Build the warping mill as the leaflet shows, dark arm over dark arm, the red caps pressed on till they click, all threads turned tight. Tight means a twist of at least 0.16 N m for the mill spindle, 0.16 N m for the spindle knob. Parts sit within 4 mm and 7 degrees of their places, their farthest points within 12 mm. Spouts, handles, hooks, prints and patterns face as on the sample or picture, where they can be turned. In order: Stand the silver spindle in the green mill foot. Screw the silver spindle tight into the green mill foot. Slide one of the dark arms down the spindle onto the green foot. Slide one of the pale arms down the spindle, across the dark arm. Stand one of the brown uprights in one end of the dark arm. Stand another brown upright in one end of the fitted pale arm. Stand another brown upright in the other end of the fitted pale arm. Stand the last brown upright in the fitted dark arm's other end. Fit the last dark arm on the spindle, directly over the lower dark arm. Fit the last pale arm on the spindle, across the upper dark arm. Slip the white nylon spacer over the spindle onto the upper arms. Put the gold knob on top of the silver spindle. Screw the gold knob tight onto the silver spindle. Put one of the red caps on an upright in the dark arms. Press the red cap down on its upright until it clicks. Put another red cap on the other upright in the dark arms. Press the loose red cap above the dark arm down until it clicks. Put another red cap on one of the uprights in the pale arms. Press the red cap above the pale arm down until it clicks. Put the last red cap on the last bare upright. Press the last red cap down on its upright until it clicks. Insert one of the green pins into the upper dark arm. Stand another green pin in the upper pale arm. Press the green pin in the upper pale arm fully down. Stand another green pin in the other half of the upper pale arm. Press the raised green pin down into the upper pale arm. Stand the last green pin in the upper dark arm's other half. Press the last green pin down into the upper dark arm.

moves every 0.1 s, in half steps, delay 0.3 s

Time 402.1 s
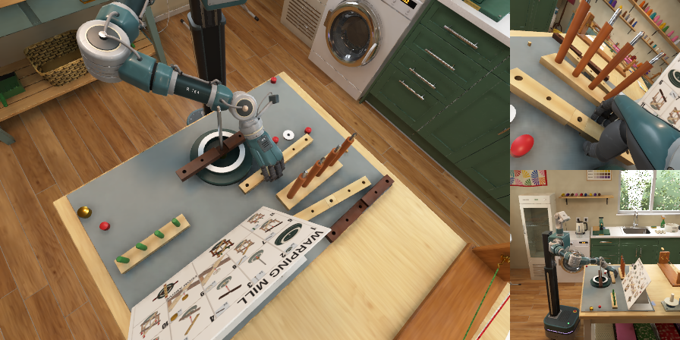C565 R529673335510599490566486426041t515519625i521574626m504574625r487575622l473577609e429601366

hold
R500498500
hold
R500500502
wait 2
Rt500506500i500494500m500495500r500495500l500496500
hold
Rt500506500i500494500m500495500r500495500l500496500
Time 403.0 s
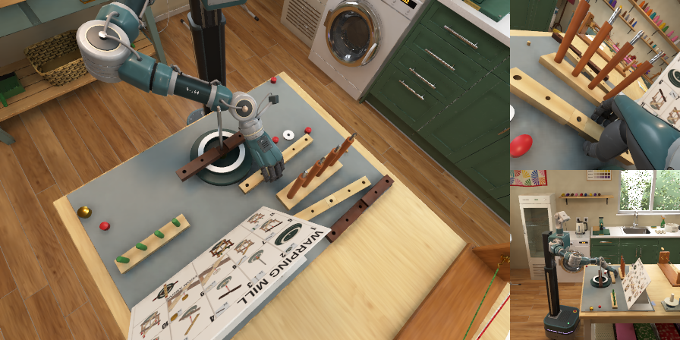C565 R529673335510599490566486426041t515519625i521574626m504574625r487575622l473577609e429601366

Rt500506500i500494500m500495500r500494500l500496500
Rt500501500i500499500m500497500r500494500l500496500
Rt501509498i500495499m500498499r500494500l500493500
Rt502519494i500492497m500497498r501497499
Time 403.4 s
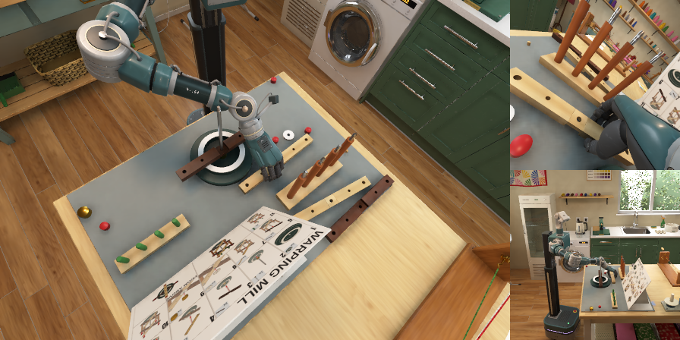C565 R529673335510599490566486426030t515524625i521569626m504569626r487570622l473573609e429601366

Rt502526492i500488497m501495498r501496499
R500490502i500488496
R500474502i500486496m500494498l500498500e496484500
R502450502m500494498e496468498
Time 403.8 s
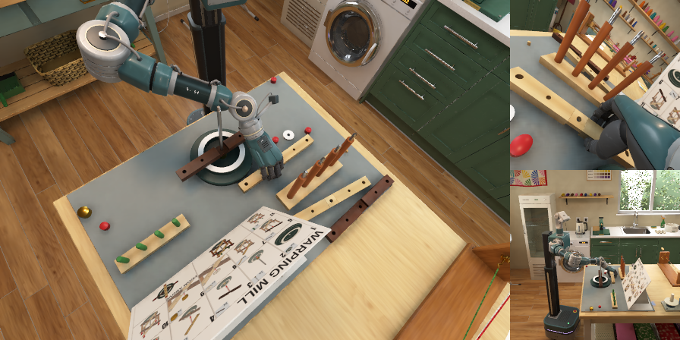C565 R529673335510599490566486426028t515525625i521568625m504568625r487567622l473566610e429601366

R502424504e492456498
R500404506
R500390504e488440504
R496394504500494500500e482438509
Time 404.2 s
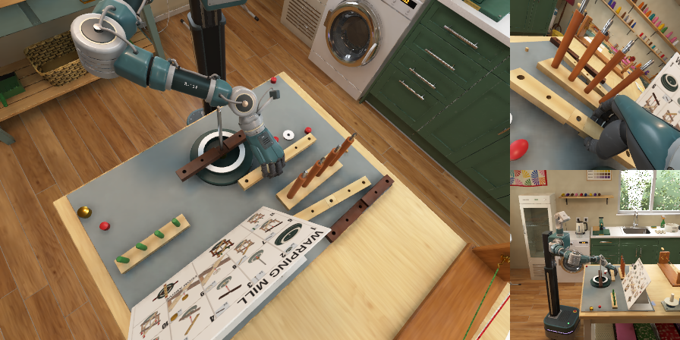C565 R529666335510599490566486426027t516525625i521567625m504567625r488567622l472564609e429597366

R494388502500488500500
R488388504500482500500
R480390505500472500500
R470396505500460500500
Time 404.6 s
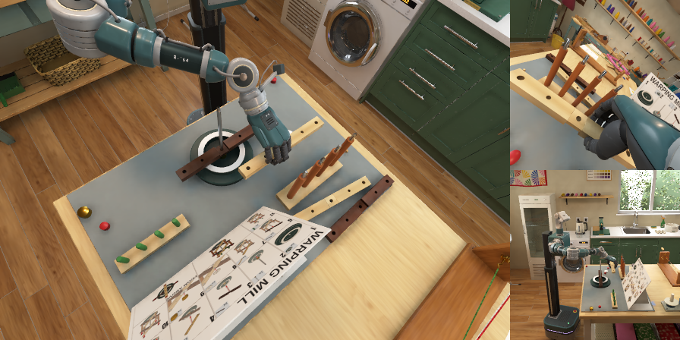C565 R528643335510599490568486428027t516525625i522567625m504567625r488567622l472563609e425585367

R460402504500448500500
R454414504500438500500
R452430506500434500500
R454446506500432502500e490516500
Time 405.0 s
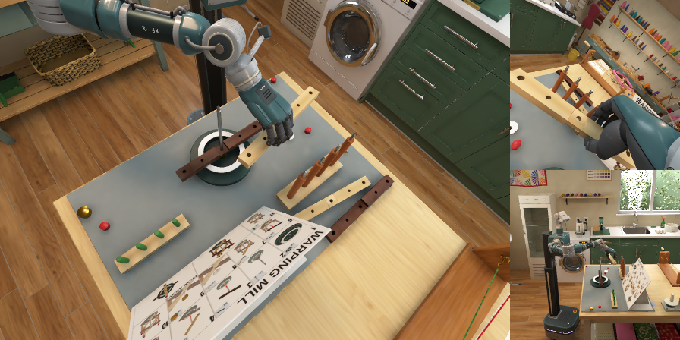C565 R523620335512599492583486447027t516525625i522567625m504567625r488567622l472563609e417576371

R454458506500430502500e502518496
R454464506502430500500e518516489
R452466506502430500500t500524493r500496498e526510489
R454470506500432502500e538502487
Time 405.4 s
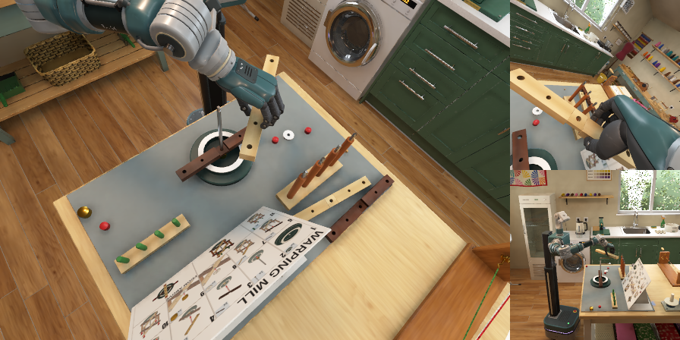C565 R512605336514599498599486492027t516525625i522567625m504567625r488567622l472563609e411578373

R456478506500438502500e543498484
R464498507502446502500e540504486
R474530505502460504500t500524492m500495499r500498499e526516491
R484552505500476504500e512524492
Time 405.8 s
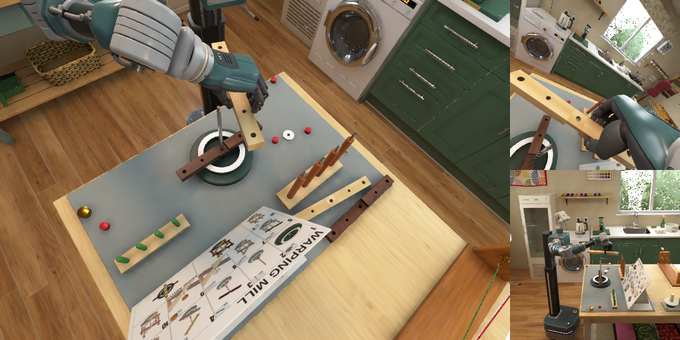C565 R502598336514599505590485541027t516525625i522567625m504567625r487567621l472563609e415580371

R492552504500488502500e500522496
R498536504
R500516504
hold
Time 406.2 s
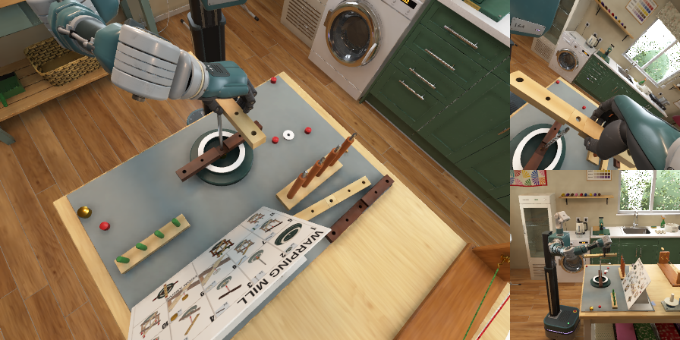C565 R497605337512599509577485563027t515526624i522567625m504568625r487568621l472563609e420582369

hold
R502502502502500504500
R504506502502498506500
R504510502502496508500
R504510502502496508500
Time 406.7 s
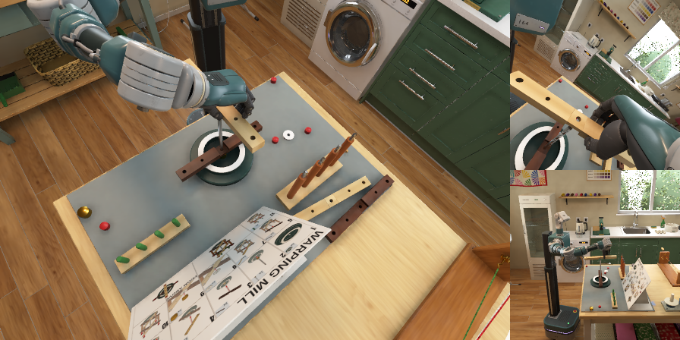C565 R497608337511599509576485563027t515526624i522567625m504568625r487568621l472563609e419584369

R504510502504498508500
R502510502502498506500
R502512502
R500512504
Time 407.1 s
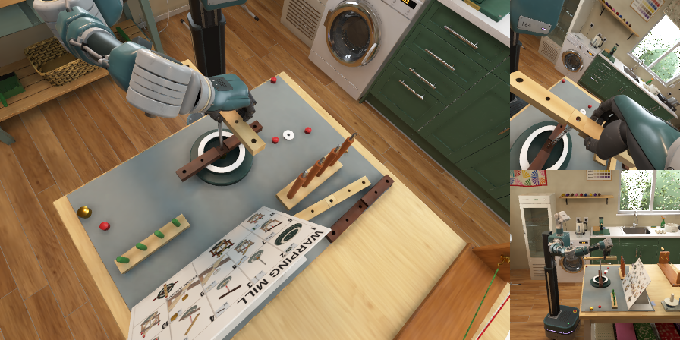C565 R497610337506599511575488565027t515526624i522567625m504568625r487568621l472563609e422584368

R500512504
R502512504
R502514504
R502512504
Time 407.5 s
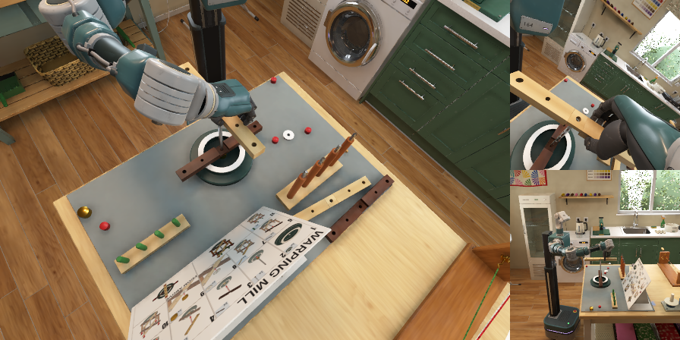C565 R497613336503599512575489565027t515526624i522567625m504568625r487568621l472563609e423585367

hold
R500500504
hold
hold
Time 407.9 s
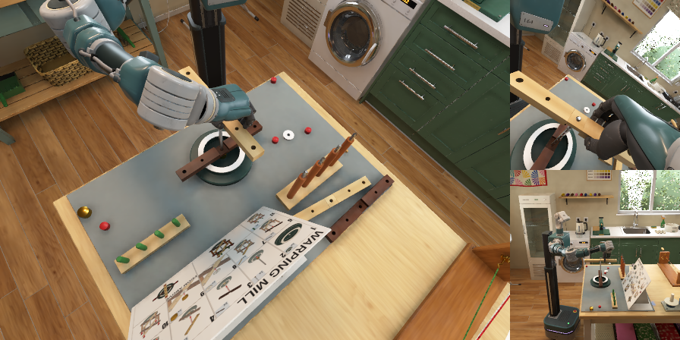C565 R497616336504599512575489565027t515526624i522567625m504568625r487568621l472563609e423587367

hold
hold
R502498504
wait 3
R502514504
R502532506502498500500
R500552504
R500564502e498524498
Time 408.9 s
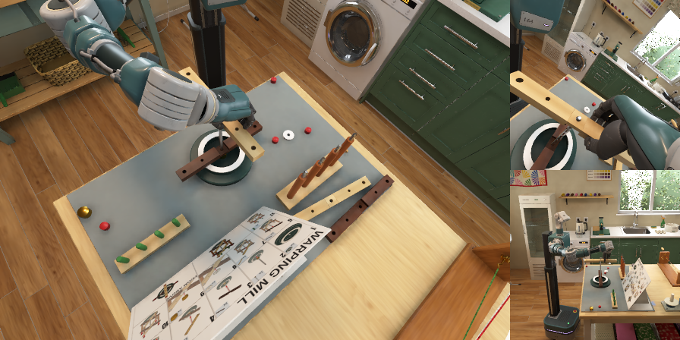C565 R497616336504599512575489565027t515526624i522567625m504568625r487568621l472563609e423587367

R500572504e494526500
R500574506e496530500
R500576504e500536500
R500576504e502532500
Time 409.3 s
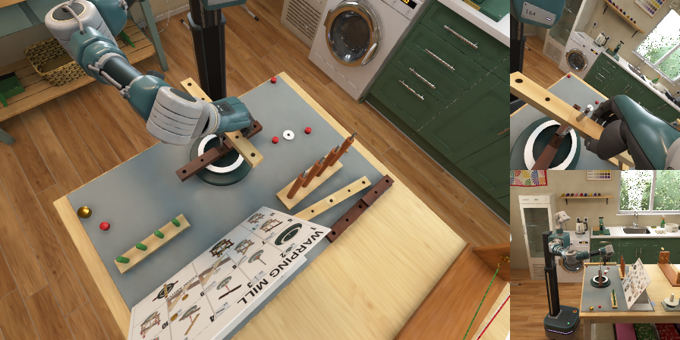C565 R497627337504599513574488566027t515526624i522567625m504568625r487568621l472563609e422592367

R500574504502498500500
R500568504
R500556504
R500540504
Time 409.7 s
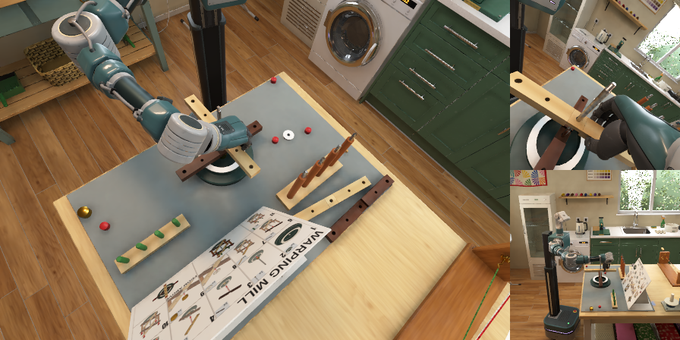C565 R497644337504599514574488566027t515526624i522567625m504568625r487568621l472563609e421598367

R500526504
R500520504
hold
R500502504
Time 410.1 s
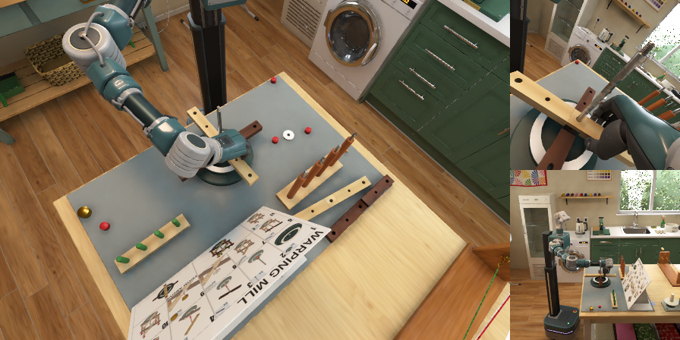C565 R497657337504599515574487566027t515526624i522567625m504568625r487568621l472563609e422604368

hold
hold
R500500504498502500500
R500502502498504500500
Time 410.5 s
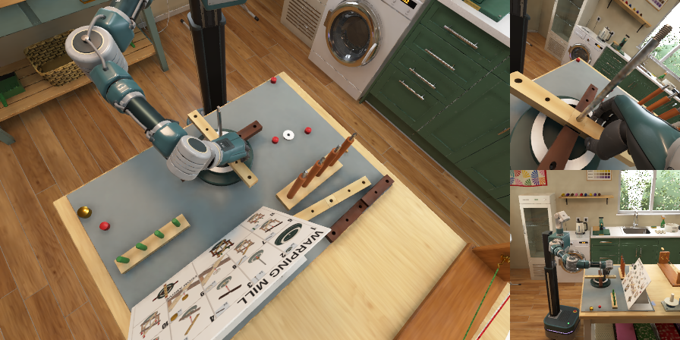C565 R497659337504599514574487566027t514526624i522567625m504568625r487568621l472563609e422606368

R502504502498504500500
R502504502
R502500504
R502498506500498500500
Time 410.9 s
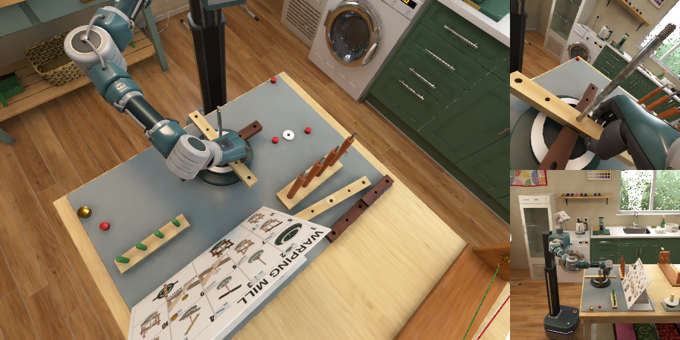C565 R497660337504599513575488565027t515526624i522567625m504568625r487568621l472563609e422606368

R500498506
R498498504500502500500
R498498502
R498500500t502523493i498486496m501494498r501497500
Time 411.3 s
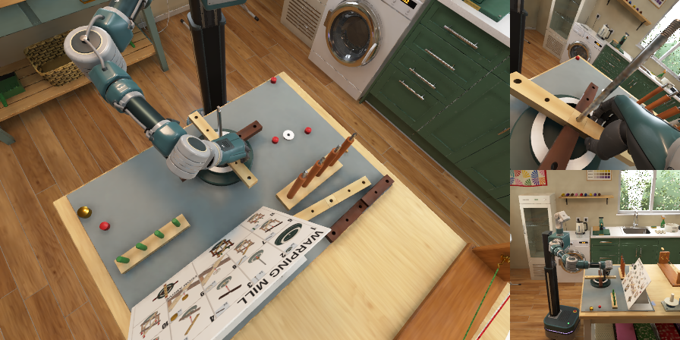C565 R497661337504599513575488565027t514526624i522567625m504568625r487568621l472563609e422606368

R500502502
R502504504
R502504504
R502504504
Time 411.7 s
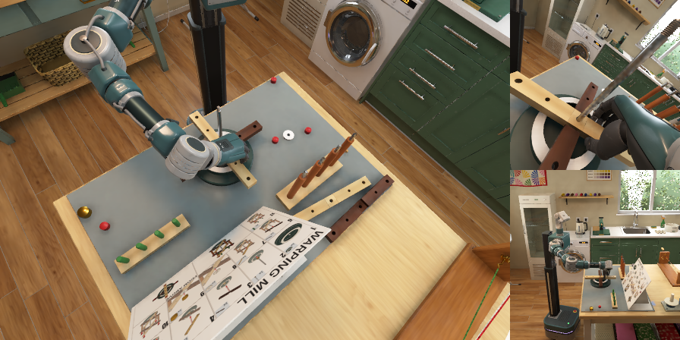C565 R497661337504599513576488565027t515526624i520567625m504568625r487568622l472563609e421606368

hold
hold
hold
R502500502500500502500
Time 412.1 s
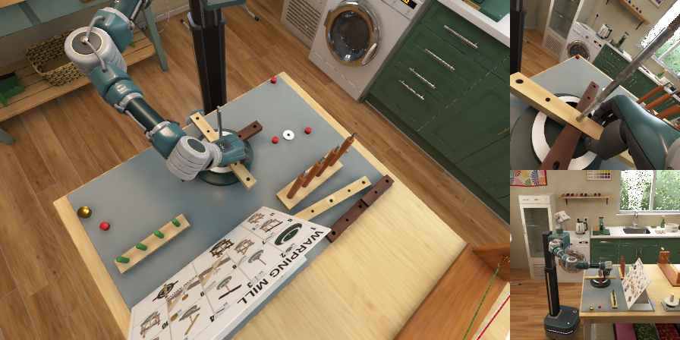C565 R497662337504599513575488565027t514526624i520567625m505568625r488568622l472563609e421607368

hold
R500502504500500502500
R500502504
R500502504
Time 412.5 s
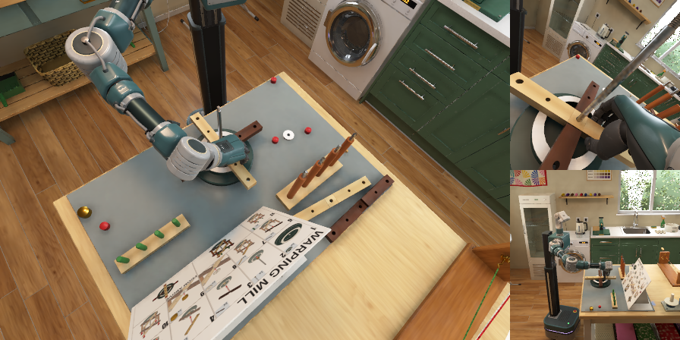C565 R497662337504599513575489565027t514526624i520567625m505568625r488568622l472563609e422607368

hold
Rt503523493i500487496m500494498r500496499
hold
Rt502518495i500490497m500495498r500497499
Rt500506499i500497500m500499500r500499500
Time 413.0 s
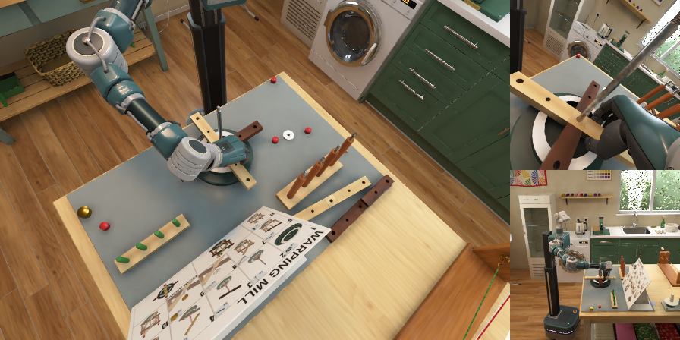C565 R497663337503599513576489565027t514526624i520567625m505568625r488568622l472563609e422607368

Rt500499500i500501500m500501500r500501500l500501500
Rt500499500i500501500m500502500r500502500l500502500
Rt500499500i500502500m500502500r500503500l500503500
Rt500498500i500502500m500503500r500503500l500503500
Rt500494500i500505500m500505500r500506500l500507500
Ri500505500m500505500r500506500l500512500
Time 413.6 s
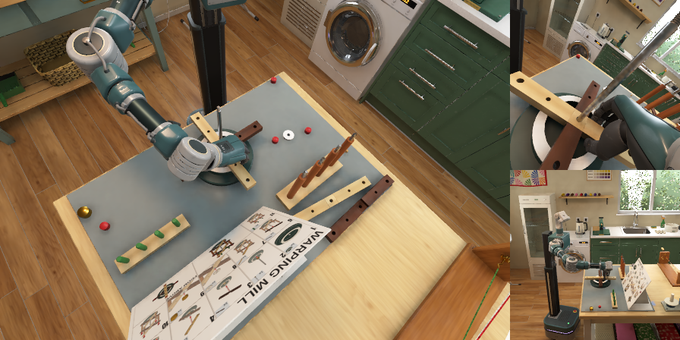C565 R497663337503599513576489565031t515523625i520569625m504569625r488569622l472565609e422607368

Ri501504500r500504500
Rt501499500
hold
hold
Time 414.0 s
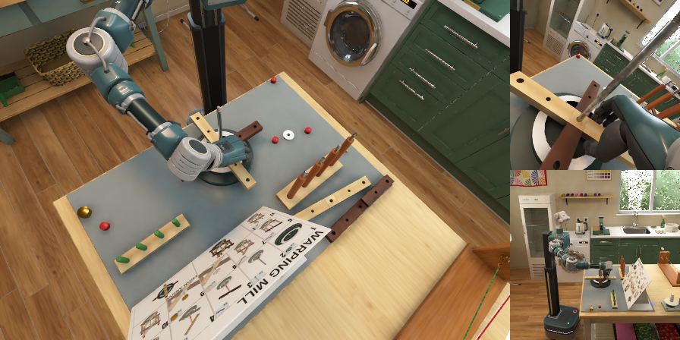C565 R497663337503599513576489565041t514518625i520574626m504574625r488575622l472575610e422607368

hold
R502486504t500505500i500498500m500499500r500497500l500497500
R502470502t501518496i500491498m500496499e500480498
R504456500t500506499i500497500m500499500
R506444498t500498500m500498500
R512426494498504500500
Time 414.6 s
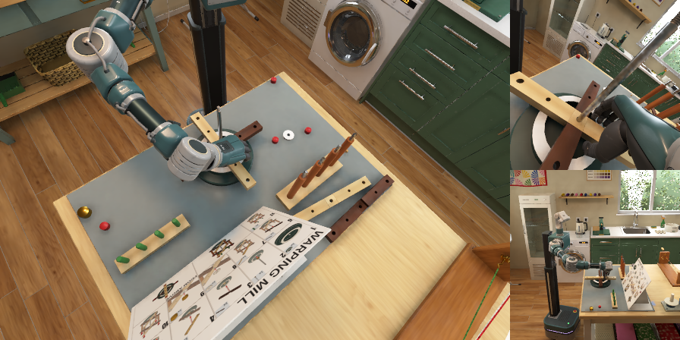C565 R497662337503599513576489565041t515519625i521575626m504575625r488575622l472578610e422607368

R518408489498508500500m500499500
R524400487498514502500e518456493
R529400483498522502500e516452497
R537406481496536502500e512454498
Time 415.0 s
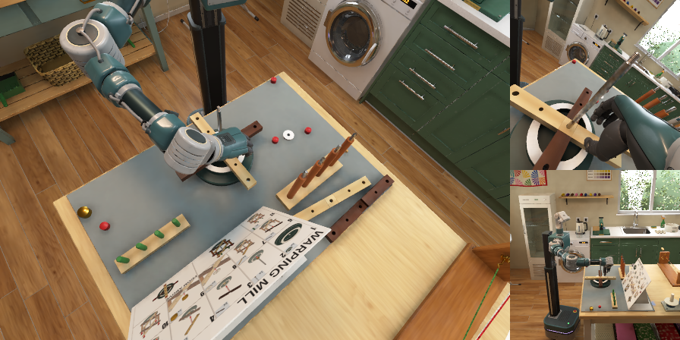C565 R498650336503599513576489564034t515523624i521572625m504572625r488573622l472575610e422601367

R543414478496548504500e510454500
R547430480496556504500
R551448480494562504500
R551468480496564506500
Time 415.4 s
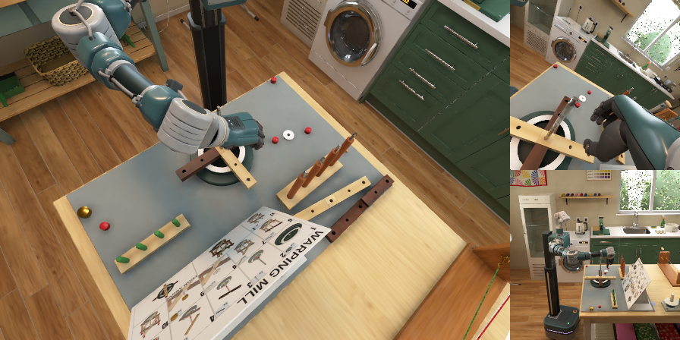C565 R505629331504599510586492550035t515522624i521572625m504572625r488573622l472575610e425591367

R549482482496564506500
R549492482496564506500e514464503
R547496482496564506500e524458503
R547496484498564506500e536458503
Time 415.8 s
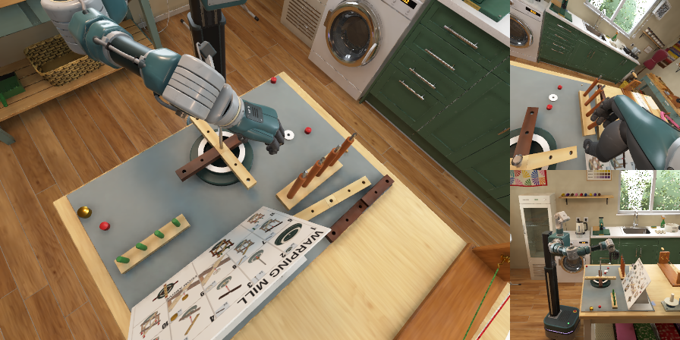C565 R515617326503600506600497507035t515522624i521572625m504572625r488573622l472575610e426583367

R547498484500564506500e548464502
R547498482500564506500e558462506
R545498482502564506500e570464507
R545496482502564506500e580470509
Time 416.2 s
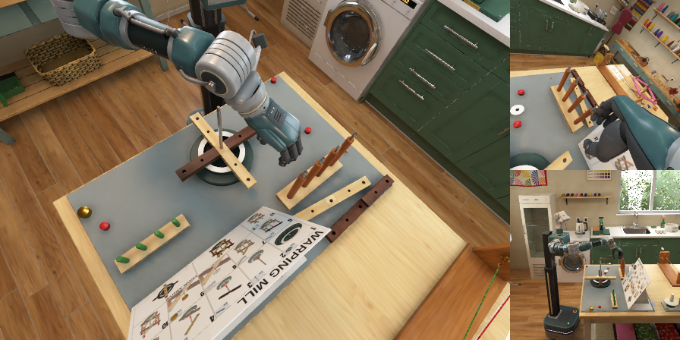C565 R525616321500600504592501460035t515522624i521572625m504572625r488573622l472575610e431574368

R545498482502562506500e592478510
R545498482504562506500e599488516
R543498484504558504500e601498518
R536510489502548504500
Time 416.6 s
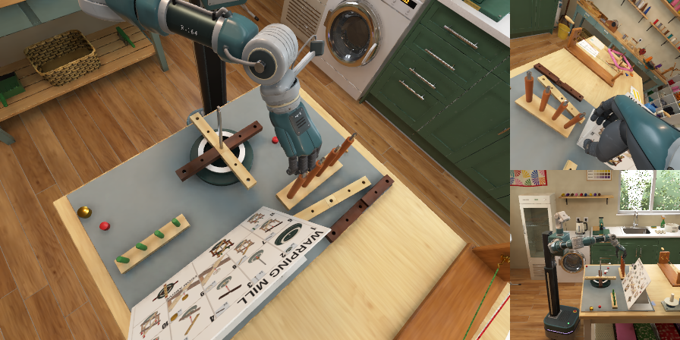C565 R535616316498600506563507423035t515522624i521572625m504572625r488573622l472575610e446566370

R524526491502534504500
R512534496502518502500
R502534500500508500500
R498520504
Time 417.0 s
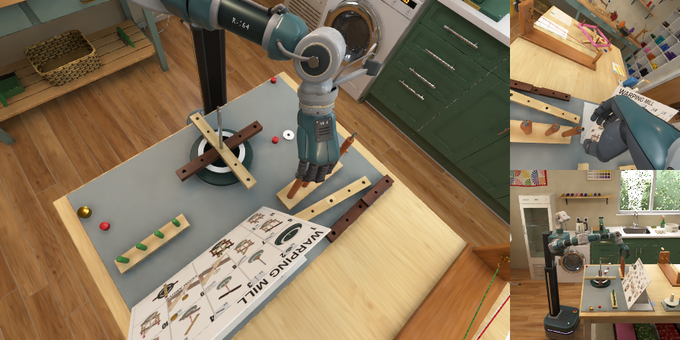C565 R544616312497599511526511404035t515522624i521572625m504572625r488573622l472575610e465564373

hold
R502500504
hold
R502500504
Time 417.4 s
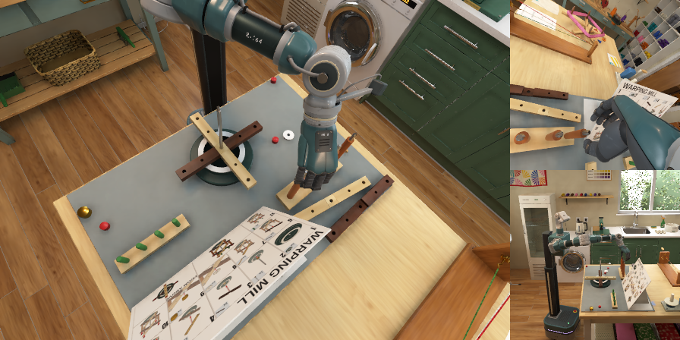C565 R545623311498599512517512402035t515522624i521572625m504572625r488573622l472575610e469568373

R500500504
R500512504
R500524504
R500538504502498500500
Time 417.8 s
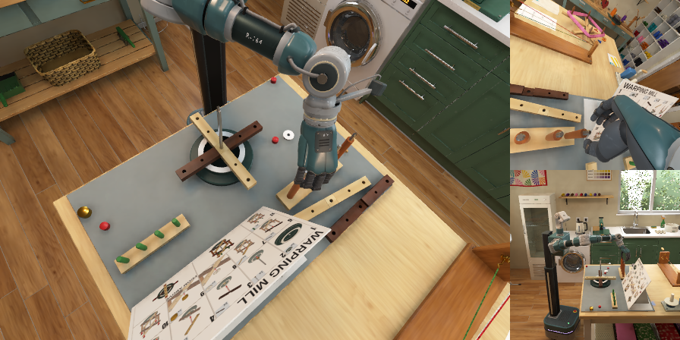C565 R545623311498599512517512402035t515522624i521572625m504572625r488573622l472575610e469568373

R500546504
R500556504e506524494
R500562504
R500564506
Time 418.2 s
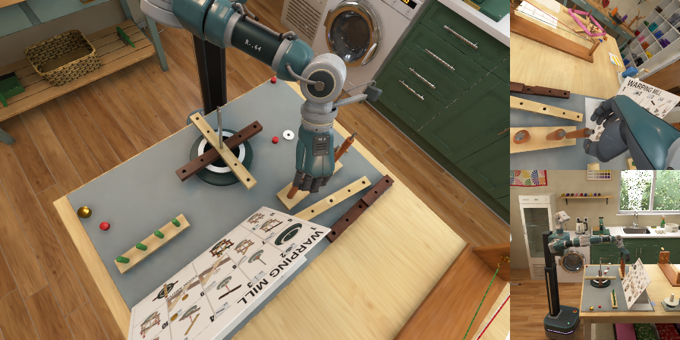C565 R545628311498599512518512402035t515522624i521572625m504572625r488573622l472575610e469570372

R500560504
R500544504
R500530504
R500520504
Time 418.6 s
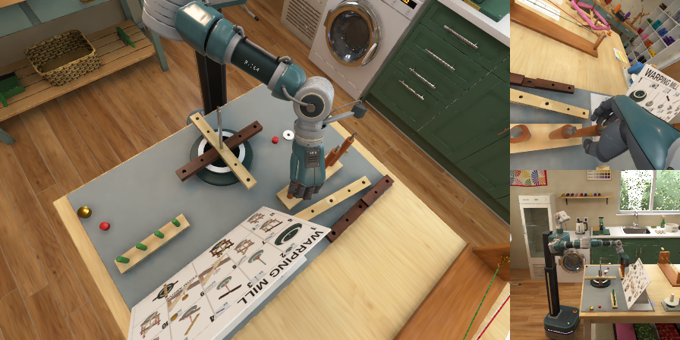C565 R545641312498599513518513402035t515522624i521572625m504572625r488573622l472575610e469576371

R500514504
R502506502
hold
R500500504
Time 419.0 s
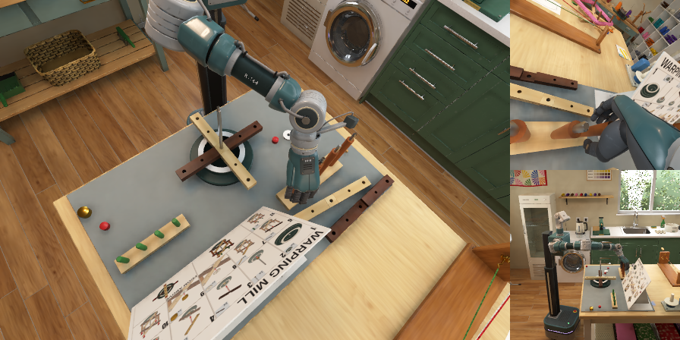C565 R545649312498599513518513402035t515522624i521572625m504572625r488573622l472575610e469580370

hold
hold
Rt501507500i500493500m500493500
Rt501512501i501494501m499493502
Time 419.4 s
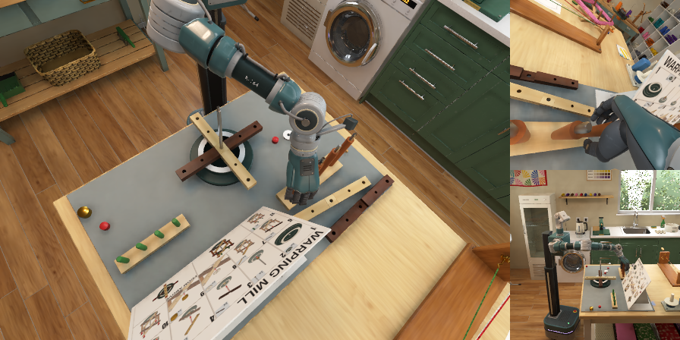C565 R545650312498599513518513402035t515522624i521572625m504572625r488573622l472575610e469581370

Rt501511500i501494500m500493501
Ri500492500m500492500
Rm500494499
Rt500503500m500495499
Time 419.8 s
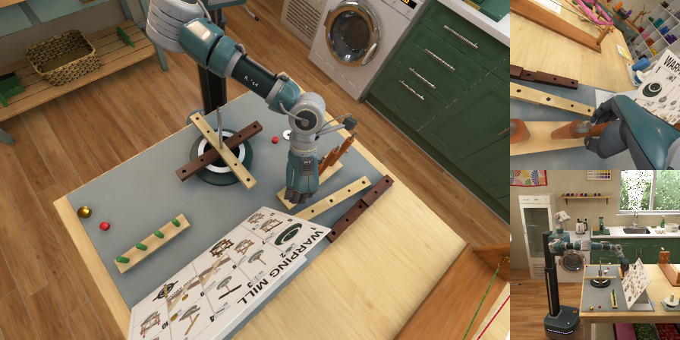C565 R545650312498599513518513402022t516529625i521566626m504566626r488573622l472575610e469581370

Rt499505499i500498499m500494497
Rt499508499m501493497
Rt499510497m501492496
Rt499511496i500498498m501491496
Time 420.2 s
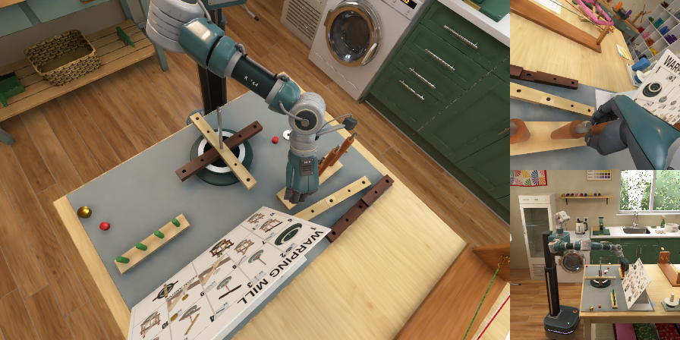C565 R545650312498599513518513402014t517532625i521560626m504561626r488573622l472575610e469581370

Rt498510497i499498499m500490496
Rt497510496i499497499m500489495
R500494504
R500480504
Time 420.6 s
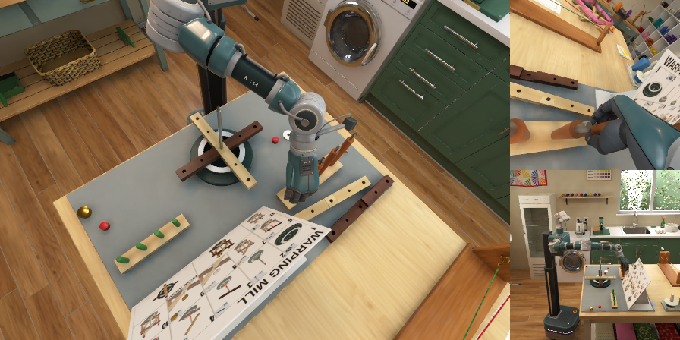C565 R545650312498599513518513402012t517533625i521560625m504561626r488573622l472575610e469581370

R500466504e506484504
R498452504
R494444504500498500500
R472448507500494500500
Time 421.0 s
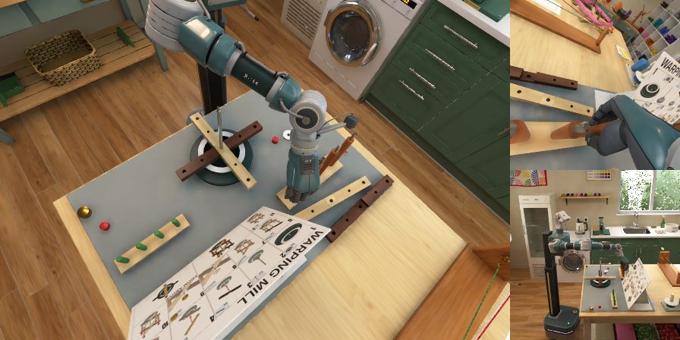C565 R545648312498599513518513402012t516533624i520559625m503560625r488573622l472575610e469580370

R448460510500490500500
R422468513500486500500e412468491
R405472518500482500500e392470494
R395474520500480500500e382476501
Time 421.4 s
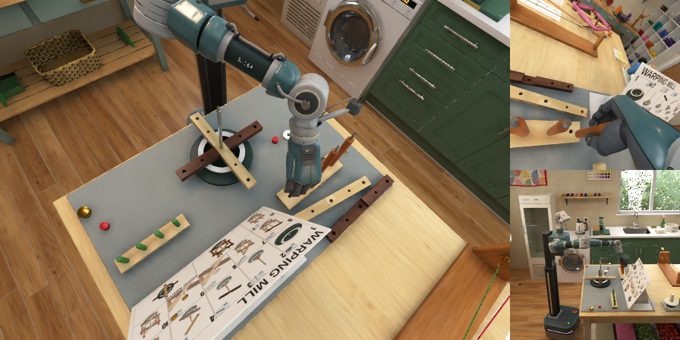C565 R541638313497599512521513403012t516533624i520559625m503560625r488573622l472575610e465573370

R395476520500480500500
R397476520502480502500
R397474518502478502500
R397476518500478500500e393506526
